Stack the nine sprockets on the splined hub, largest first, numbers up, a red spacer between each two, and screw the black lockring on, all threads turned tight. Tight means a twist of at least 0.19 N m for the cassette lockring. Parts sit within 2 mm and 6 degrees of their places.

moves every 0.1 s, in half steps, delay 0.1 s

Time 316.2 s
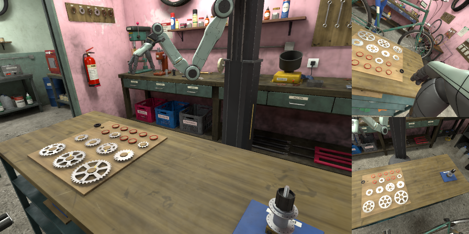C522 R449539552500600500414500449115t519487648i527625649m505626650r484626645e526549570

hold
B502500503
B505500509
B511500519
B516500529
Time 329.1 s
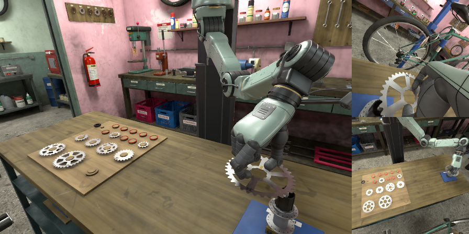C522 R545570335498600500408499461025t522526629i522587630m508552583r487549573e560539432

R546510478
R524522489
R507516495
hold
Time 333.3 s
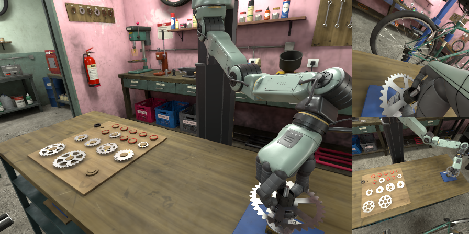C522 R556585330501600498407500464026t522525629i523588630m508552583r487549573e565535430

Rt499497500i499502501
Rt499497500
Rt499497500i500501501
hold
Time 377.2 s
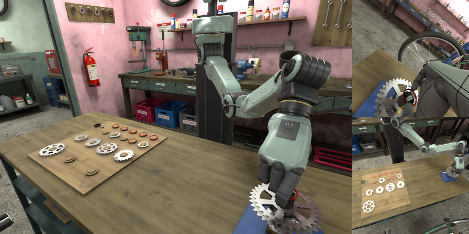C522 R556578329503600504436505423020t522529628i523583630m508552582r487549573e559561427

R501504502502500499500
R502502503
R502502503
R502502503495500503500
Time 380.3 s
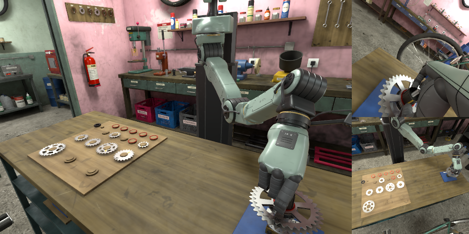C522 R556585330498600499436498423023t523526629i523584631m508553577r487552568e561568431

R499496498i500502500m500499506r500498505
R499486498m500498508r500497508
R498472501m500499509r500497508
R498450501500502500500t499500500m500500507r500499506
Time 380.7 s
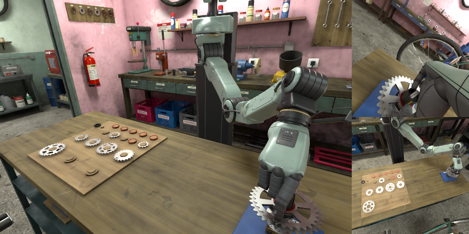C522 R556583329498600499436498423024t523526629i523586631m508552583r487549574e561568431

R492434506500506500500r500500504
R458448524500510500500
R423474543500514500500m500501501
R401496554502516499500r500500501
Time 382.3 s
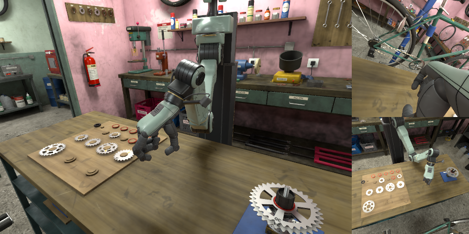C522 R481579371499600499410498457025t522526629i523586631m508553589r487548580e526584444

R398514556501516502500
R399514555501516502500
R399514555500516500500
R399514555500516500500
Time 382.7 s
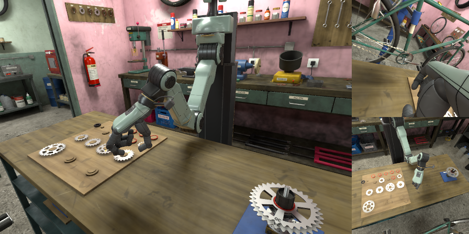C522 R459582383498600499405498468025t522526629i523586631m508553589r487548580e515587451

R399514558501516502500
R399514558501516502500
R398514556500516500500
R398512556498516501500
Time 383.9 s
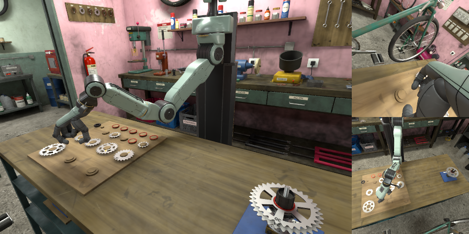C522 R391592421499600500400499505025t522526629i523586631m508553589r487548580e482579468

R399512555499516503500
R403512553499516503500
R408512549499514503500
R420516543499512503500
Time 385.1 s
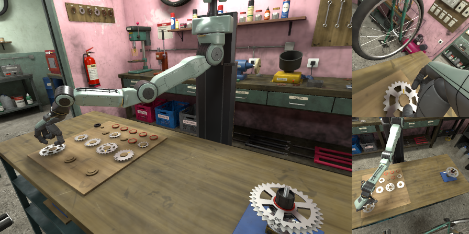C522 R353603442498600500403498525025t522526629i523586631m508553589r487548580e461554477

hold
hold
R502506499502502499500t500497500i499503500
R502514499t500496501i499504501
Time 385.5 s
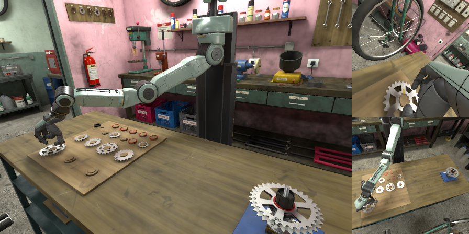C522 R353603442498600500403498525025t522525629i523586631m508553589r487548580e461555477

R501522497
R499526498
R499522498
R500514500
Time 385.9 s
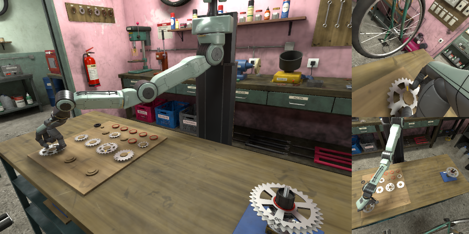C522 R353608441499600501403499526031t522522630i522590632m508553589r487548580e461554476

R500506500
Rt499500500
R500506500500502500500
Ri500501500
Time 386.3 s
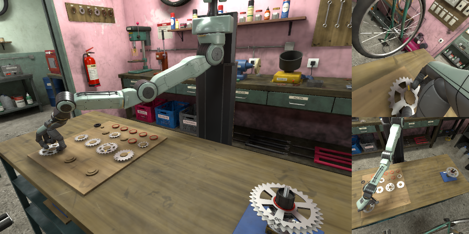C522 R353609441499600501403498526030t522522630i522590631m508553589r487548580e461553476

hold
Rt501502499i500499499
Rt501505499i501495499
hold
Ri501496500
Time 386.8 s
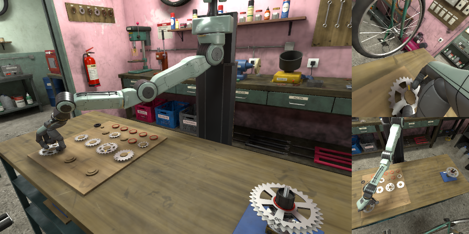C522 R353609441499600501404499526026t522525629i522588631m508553589r487548580e461553476

Rt500501500i500499500
Rt500503499i500497499m500500498r500500498
Rm500500496r500500496
Rt501505499i501496499
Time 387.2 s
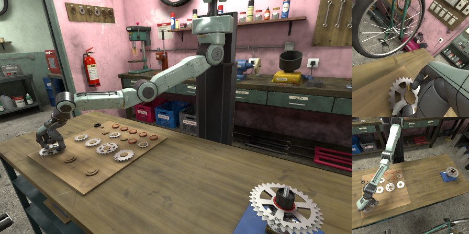C522 R353609441499600501404498526025t522525629i522586630m508553588r487548578e461553476

Rt501504499m500500496r500500497
Rr500501498
Ri500496499m500500498r500501498
R500502500500498500500
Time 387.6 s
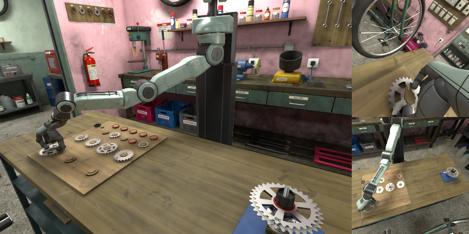C522 R353609441499600501404498526025t522526629i523587630m508553583r487549574e461553476

R500502500500494500500
R501500502500488500500
R501498502500476500500
R498498501500462500500
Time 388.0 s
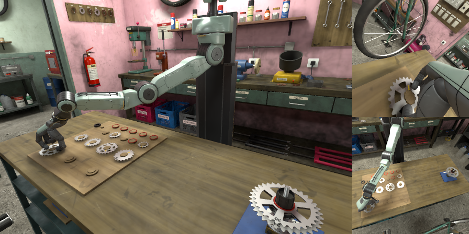C522 R353609441499600501402499519025t522526629i522587630m508553583r487549574e462555477

R497498502500452500500
R497498499498448501500
R497496499498448501500
R498496501500448500500
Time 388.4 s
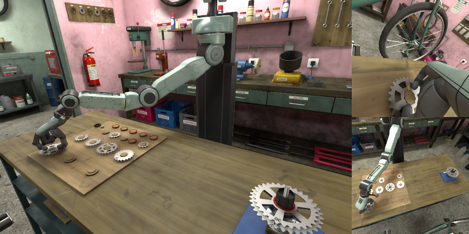C522 R353609441498600500402498483025t522526629i522587630m508553583r487549574e462562483

R498498501500448500500
R499500498497450499500
R497500499499452498500
R499498498499456498500
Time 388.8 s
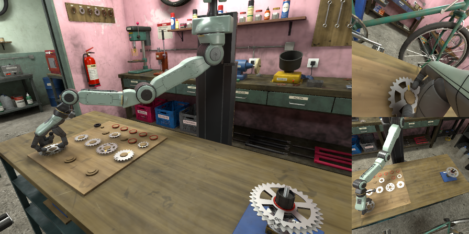C522 R353609441498600500413499450025t522526629i522587630m508553583r487549574e458559488

R500498500497468499500
R500500500498482501500
R500500500500492500500
hold
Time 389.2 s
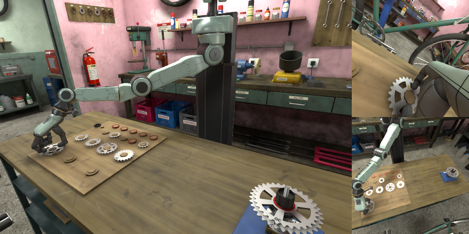C522 R352609441498600500429499430025t522526629i522587630m508553583r487549574e454550491

hold
Rt500503499i501497499
Rt500501500i500499500
Rt500499500i500501500
hold
Rt500498500i500502500
hold
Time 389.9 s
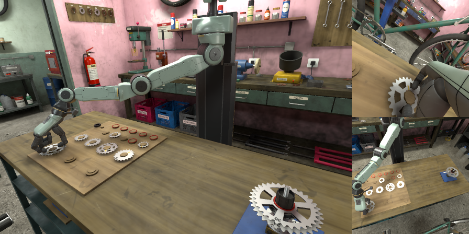C522 R352609441499600500429499430026t522525629i522587630m508553583r487549574e453548491

Rt499496501i499503501
hold
Rt499497501
Rt500498501
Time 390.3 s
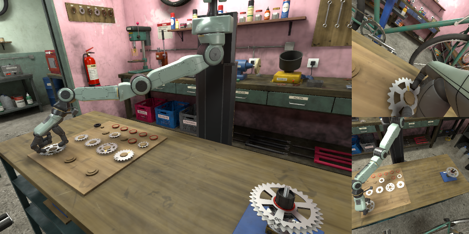C522 R352609441499600500429499430031t522521630i522590631m508553583r487549574e453548491

hold
R500496500
R500492500500502500500t500499501
R500486500500514500500m500500501r500500501
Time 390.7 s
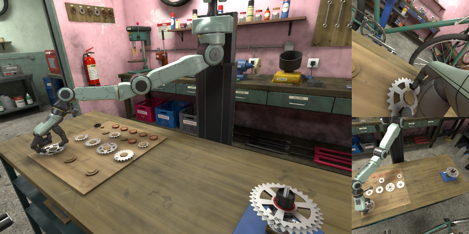C522 R352608441499600500429499430032t522520631i522590631m508553583r487549574e453548491

R500484500500528500500t500501499m500500503r500499503
R503488501500542500500m500500505r500499504
R503490501498550501500t500501499r500499504
R502492499500554500500m500500503r500500503
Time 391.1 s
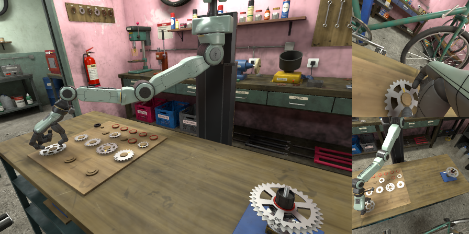C522 R353606441499600499414499450032t522521630i522591631m508553587r487548577e457556489

R502494499500554500500
R503494498501554502500
R503496501503554501500m500500501
R502496499503552501500
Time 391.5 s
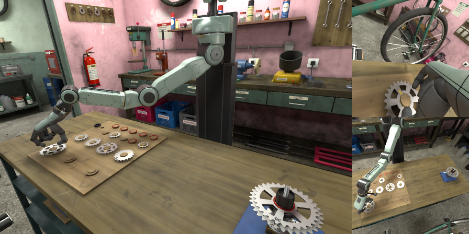C522 R353604441498600499401498489031t522521630i522591631m508553589r487548579e461561484

R502498499500548500500
R502496499500536500500
R502498499503524501500
R502498499503514501500
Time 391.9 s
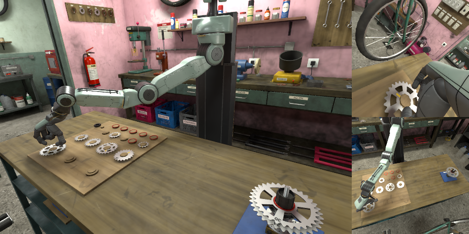C522 R353604441498600500402498521031t522521630i522591631m508553590r487548579e462556478

hold
hold
hold
R500506500
R503512501
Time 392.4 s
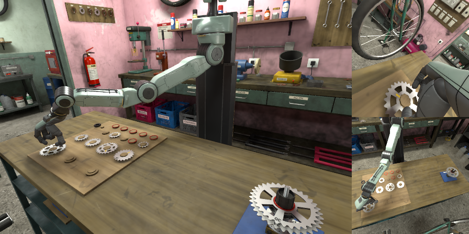C522 R353604441498600501403498525031t522521630i522591631m508553590r487548579e461554476

R503520501
R502526499
R500522500
R501514502
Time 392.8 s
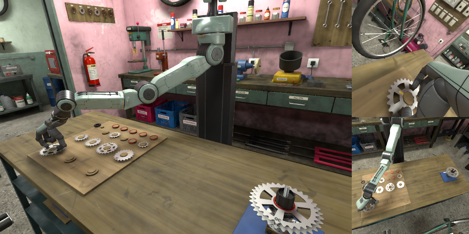C522 R354608441498600501403498525031t522521630i522591631m508553590r487548579e462555476

R501506502
Rt500501500
hold
Rt499500501
R500504500t500501500i501498499
Rt500504499i501495499
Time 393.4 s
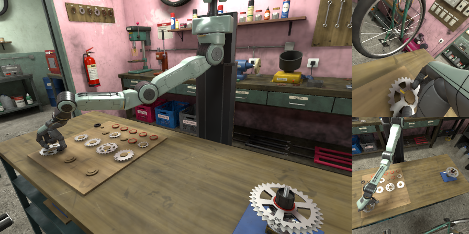C522 R354609441498600501403498525030t522523630i522590631m508553590r487548579e462556476

hold
Ri500495500
Ri500498499
Rt500504499i500497499m500500498r500500498
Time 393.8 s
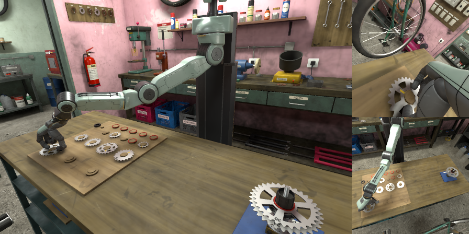C522 R354609441498600501403498525026t522525629i522587631m508553590r487548579e462556476

Rm500499496r500500497
Ri501496499r500500496
Rm500500496
Rr500501497
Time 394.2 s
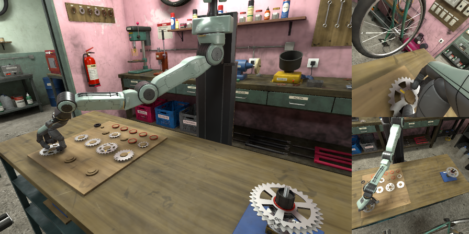C522 R354609441498600501403498525025t522525629i522587631m508552586r487548576e462556476

hold
hold
R500494500
R500486500500498500500
R503468498t500504499m500500499
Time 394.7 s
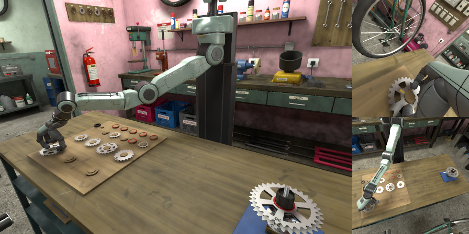C522 R354609441498600501403498525025t522526629i523587631m508552584r487549573e462556476

R509454496500496500500
R526456485500488500500
R543468475500482500500
R556476469500478500500
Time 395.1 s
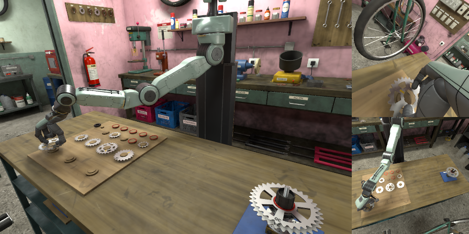C522 R356601440498600500402498520025t522526629i523587631m508553583r487549573e463559476

R569478462500474500500
R579484456501468497500
R589486449501466497500
R596486446501464497500
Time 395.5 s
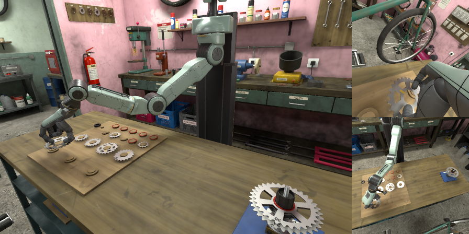C522 R371596432498600500400498500025t522526629i523587631m508552583r487549573e472572476

R602486444501460497500
R604484443499460498500
R603484441499460498500
R603484441501460497500
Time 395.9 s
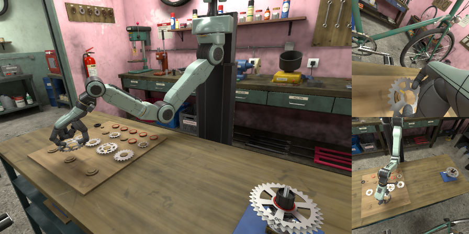C522 R393593419498600500404498472025t522526629i523587631m508552583r487549573e482582474

R601484442501462497500
R601484442501462497500
R603484441501460497500
R603484441501460497500
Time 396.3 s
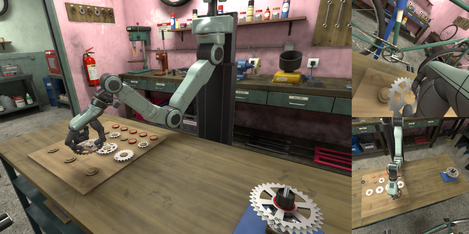C522 R416589407498600499417498445025t522526629i523587631m508552583r487549573e490587471

R603484441501460497500
R603484441501460497500
R603484441501460497500
R603484441499460498500
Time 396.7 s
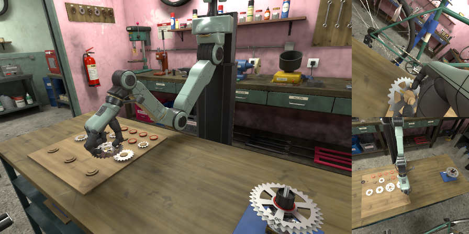C522 R438586394498600500437499422025t522526629i523587631m508552583r487549573e497589466

R603482441499460498500
R603484441501460497500
R602484440501462497500
R602482440499462498500
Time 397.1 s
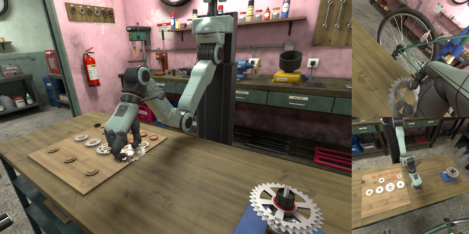C522 R461583381499600500464499407025t522526629i523587631m508552583r487549573e503588459

R601484442499460498500
R602484444499460498500
R601482442499462498500
R601484442500462500500
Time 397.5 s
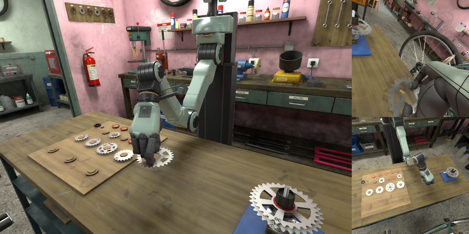C522 R484579369499600499493499400025t522526629i523587631m508552583r487549573e510585451

R603482441500460500500
R603484441499460498500
R601482442499462498500
R602482444499462498500
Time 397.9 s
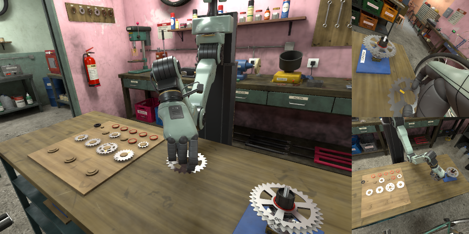C522 R506576356499600500523500403025t522526629i523587631m508552583r487549573e517578442

R602482444499462498500
R601484442499462498500
R601484442499462498500
R601484442499462498500
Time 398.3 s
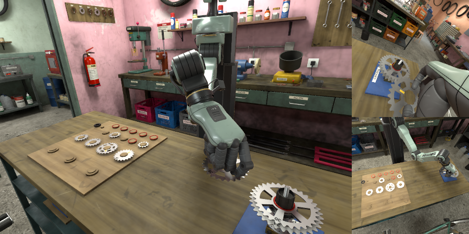C522 R529572343499600500550500414025t522526629i523587631m508552583r487549573e526568432

R598488445499464498500
R591492449497466499500
R568504461497476499500
R536518478497488499500
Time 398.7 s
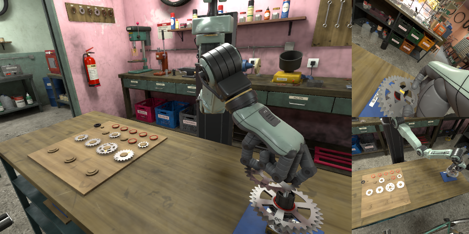C522 R549570332500600500570501429025t522526629i523587631m508552583r487549573e535552424

R512520492
R501512497
hold
hold
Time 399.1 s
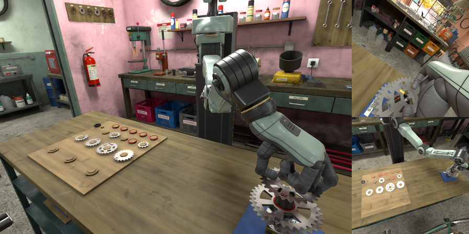C522 R556573328500600499576500436025t522526629i523587631m508552583r487549573e537550423

hold
R498504501503502501500
R500510500504502502500
R502516499508502504500
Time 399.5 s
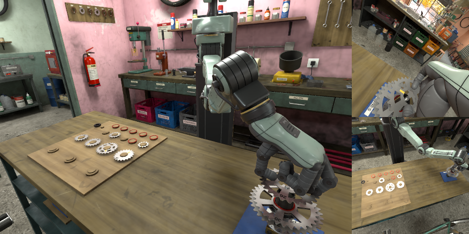C522 R556574328499600500576501435025t522526629i523587631m508552583r487549573e537550423

R503522498509502506500
R502520499508504504500
R500514500505502504500
hold
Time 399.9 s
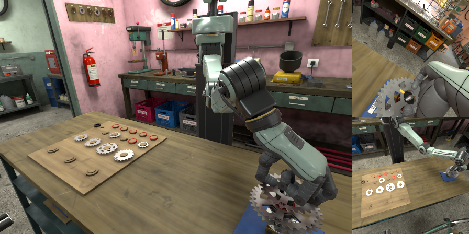C522 R556579328496600507574507433025t522526629i523587631m508552583r487549573e539548422

R498502501
R497502502500502500500
R495502503
R495500503498500497500t501504499i500496499
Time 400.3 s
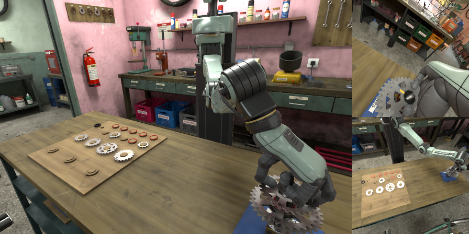C522 R556579328495600507574508433025t522526629i523587631m508552583r487549573e539548422

R496500505494500492500
R498502504492500491500
R498502501493498493500
R500502500497496495500
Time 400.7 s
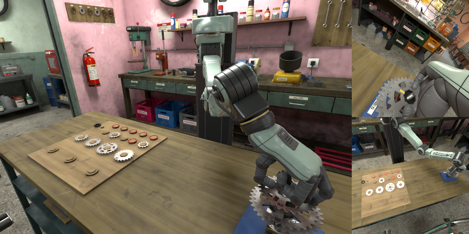C522 R556579328500600502574501433024t522526629i522587631m508552583r487549573e537552423

R502504499
R502504499500498500500
hold
hold
